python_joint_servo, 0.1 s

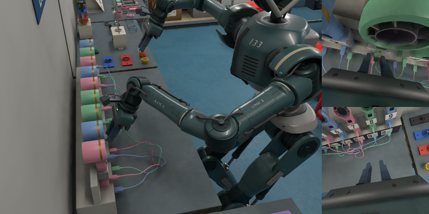R joints 111 84 -97 126 79 -76 43, 436 -348 220, 51 1 -86, 1 -100 0, 23. L joints 74 22 -74 81 48 -80 57, 625 91 107, 51 0 -86, 0 -100 0, 27. Torso joints 315. Base. Camera 627 926 791, -17 -80 -57, -98 22 -1
right.servo_j([1.932, 1.469, -1.697, 2.202, 1.380, -1.335, 0.753])
right.gripper.move(0.023)
left.servo_j([1.291, 0.385, -1.293, 1.416, 0.839, -1.388, 0.987])
left.gripper.move(0.027)
torso.move(0.315)
base.move(0.000, 0.000, 0.000)

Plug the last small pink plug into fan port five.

left.servo_j([1.287, 0.377, -1.295, 1.400, 0.832, -1.383, 0.990])
